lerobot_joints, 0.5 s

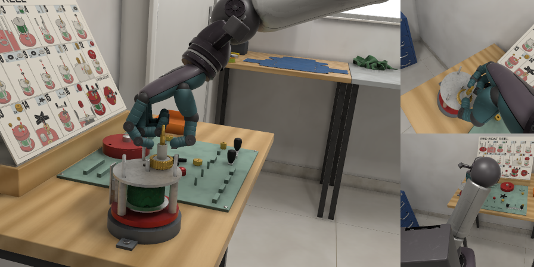R joints 64 33 57 93 3 38 -22, 576 -88 109, -4 30 -95, 99 12 0, 12, tips 17 28 106, 17 66 108, 6 43 74, -10 40 66, -21 39 59. Torso joints 521. Base. Camera 588 554 339, -10 -95 -29, -99 8 8
{"j1.pos": 64.3, "j2.pos": 33.1, "j3.pos": 57.0, "j4.pos": 93.4, "j5.pos": 2.9, "j6.pos": 37.8, "j7.pos": -22.3, "grip.pos": 12, "thumb_x.pos": 16.9, "thumb_y.pos": 27.6, "thumb_z.pos": 106.2, "index_x.pos": 17.4, "index_y.pos": 65.7, "index_z.pos": 107.6, "middle_x.pos": 6.4, "middle_y.pos": 43.4, "middle_z.pos": 74.0, "ring_x.pos": -9.9, "ring_y.pos": 40.0, "ring_z.pos": 66.1, "little_x.pos": -21.1, "little_y.pos": 39.5, "little_z.pos": 59.3, "t1.pos": 520.7, "forward.pos": 0.0, "left.pos": 0.0, "turn_left.pos": 0.0}

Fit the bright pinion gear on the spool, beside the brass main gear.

{"j1.pos": 65.1, "j2.pos": 29.9, "j3.pos": 58.2, "j4.pos": 89.5, "j5.pos": 4.5, "j6.pos": 43.7, "j7.pos": -21.0, "grip.pos": 12, "thumb_x.pos": 16.8, "thumb_y.pos": 27.7, "thumb_z.pos": 106.2, "index_x.pos": 17.0, "index_y.pos": 65.4, "index_z.pos": 107.5, "middle_x.pos": 6.4, "middle_y.pos": 43.5, "middle_z.pos": 74.2, "ring_x.pos": -9.9, "ring_y.pos": 39.9, "ring_z.pos": 65.9, "little_x.pos": -20.7, "little_y.pos": 39.4, "little_z.pos": 59.3, "t1.pos": 520.6, "forward.pos": 0.0, "left.pos": 0.1, "turn_left.pos": 0.0}
